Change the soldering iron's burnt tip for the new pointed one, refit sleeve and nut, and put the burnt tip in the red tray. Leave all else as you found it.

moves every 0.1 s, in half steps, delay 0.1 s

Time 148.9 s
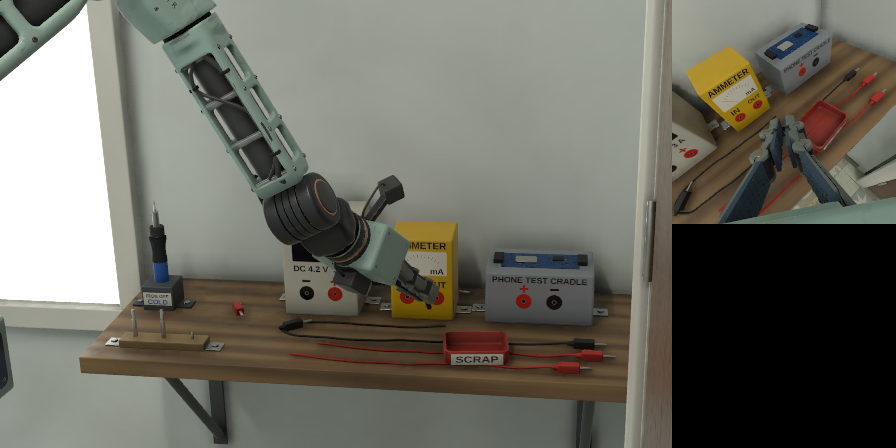C519 R526644590552561560576500435006e441528544

R574514490500498500500
R551530495
R527544496
R510546499
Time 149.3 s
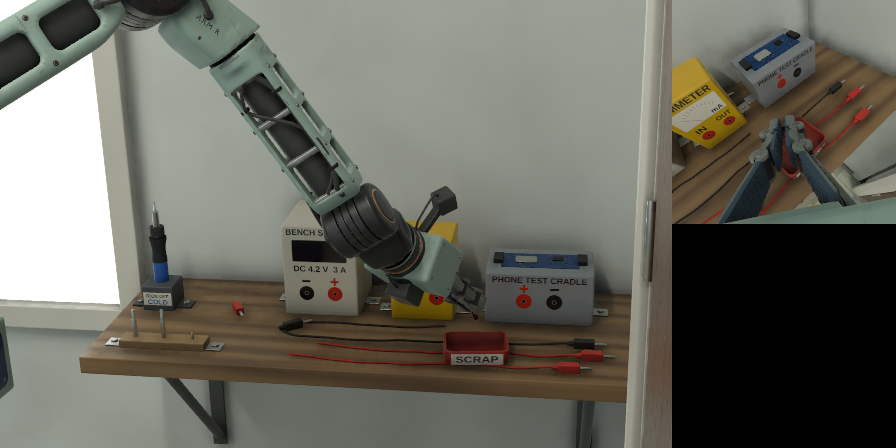C519 R537648589551562560577500436006e448534541

R501542501
R499534501
R499524501
hold
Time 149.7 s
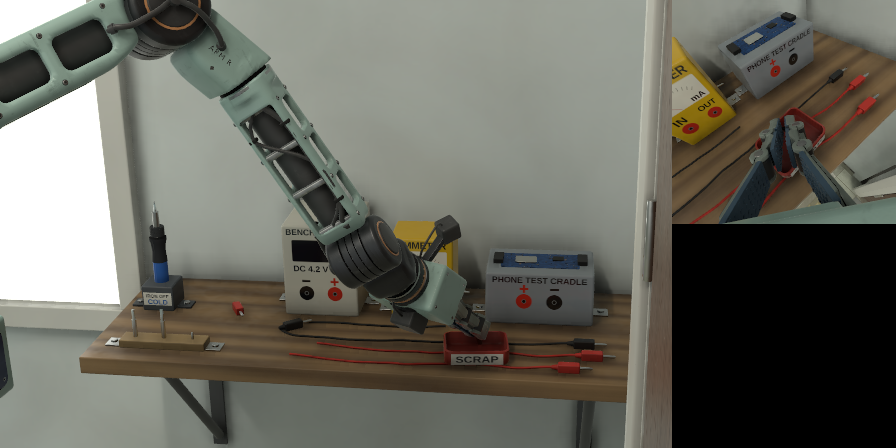C519 R538657589551561560576500435006e451542542

hold
R499500499
hold
R500500500500500500512
hold
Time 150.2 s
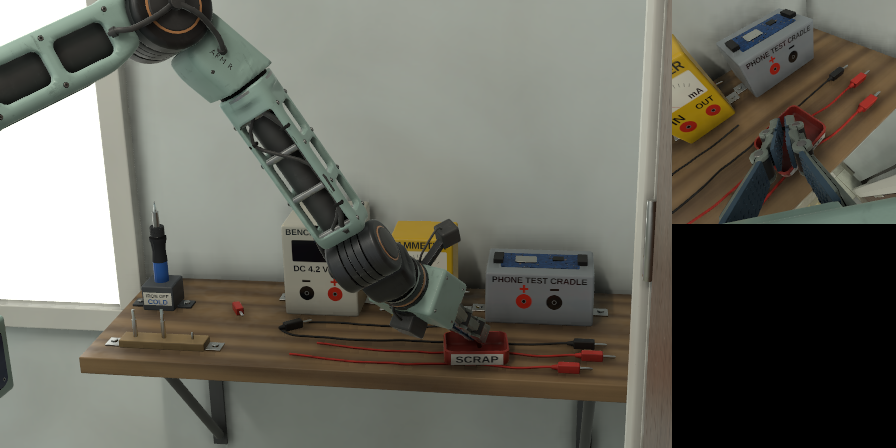C519 R538657589551561560576500435006e451543543

hold
hold
hold
hold
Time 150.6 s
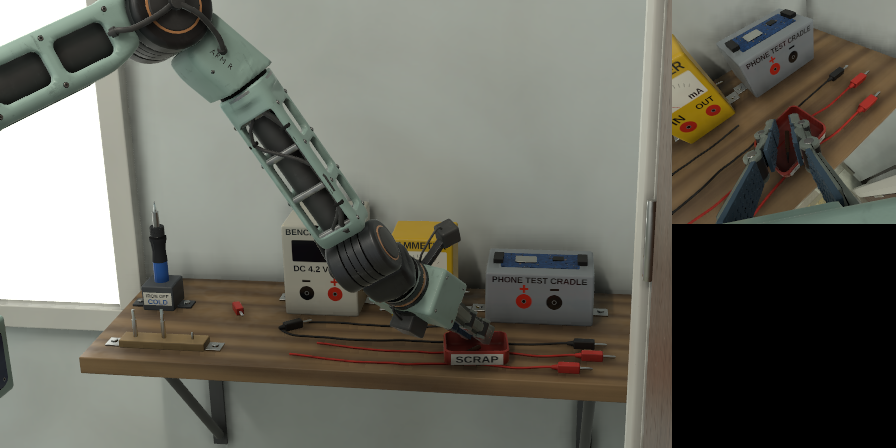C519 R538657589551561560576500435018e451543543

R500496500
R499474499
R497446494499500501532
R490426487494500506500
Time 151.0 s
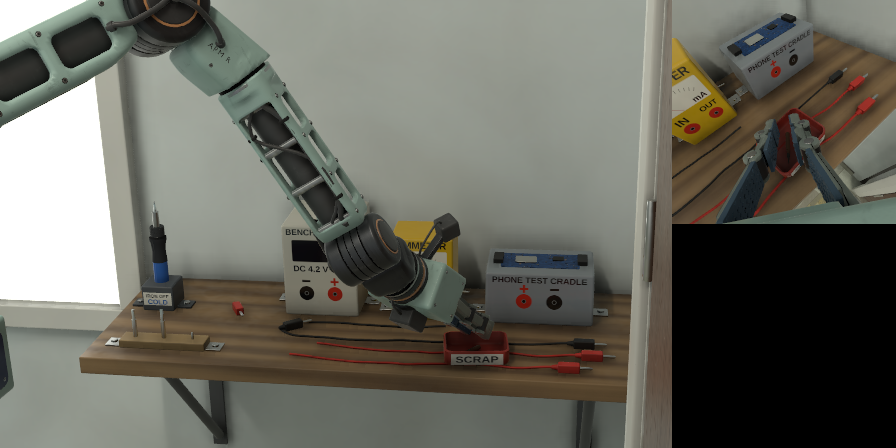C519 R538654589551561560576500435018e451542542

R482422478489500508500
R475418471483500514500
R471422464481500518500e467412454
R477432464484502515500e467430463
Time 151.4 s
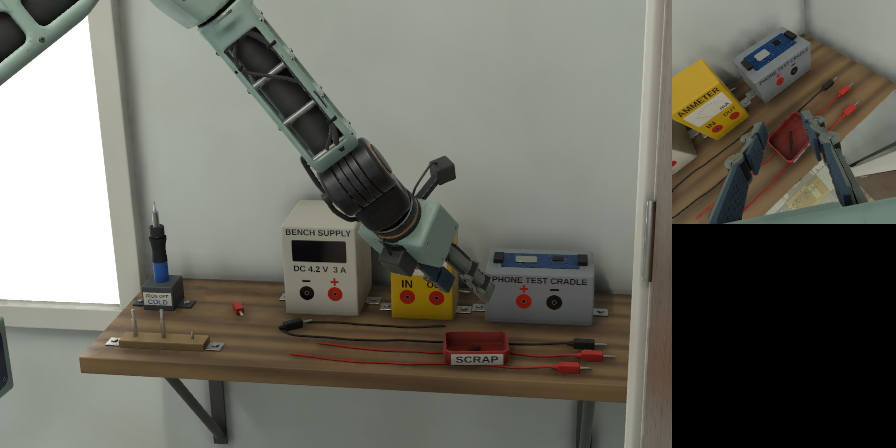C519 R533637584546570554577500436050e446524536

R482450473487500510500e472452477
R490476487491500505500e485476490
R497494494e494492497
hold
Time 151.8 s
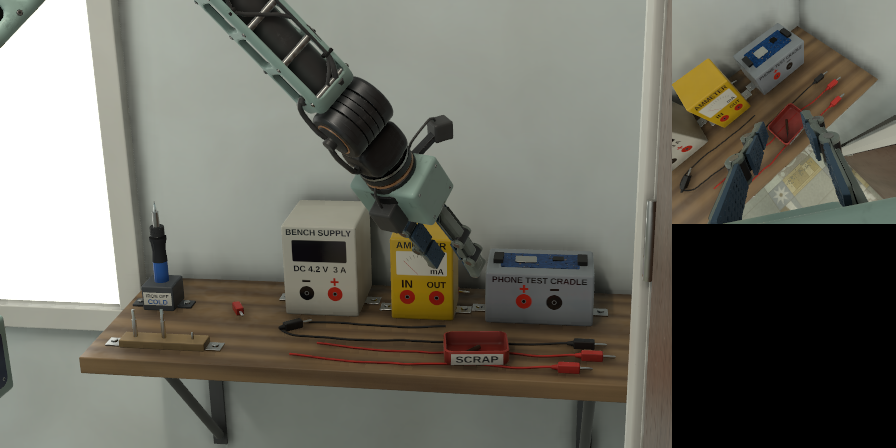C519 R529628579541578548576499435050e440513530

hold
hold
hold
hold
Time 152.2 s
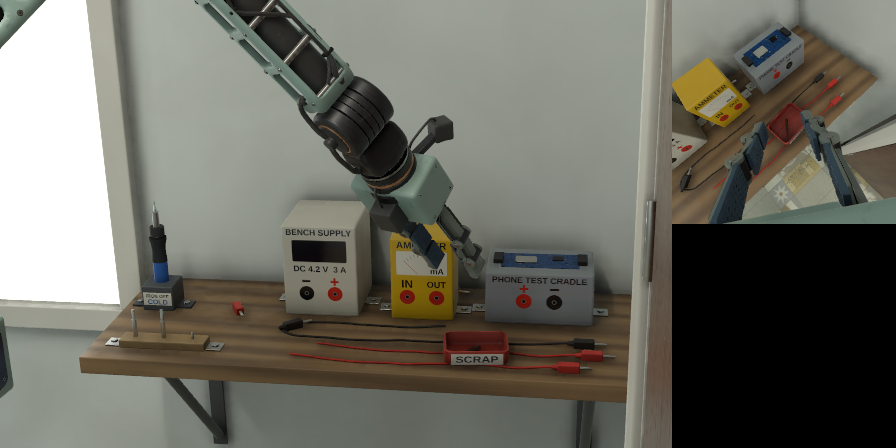C519 R529628579541578548576499435050e440513530

hold
hold
hold
hold
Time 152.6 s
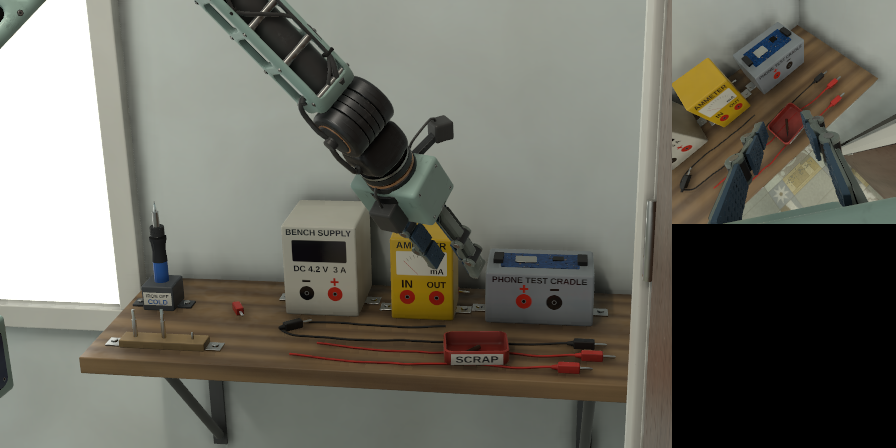C519 R529628579541578548576499435050e440513530

done
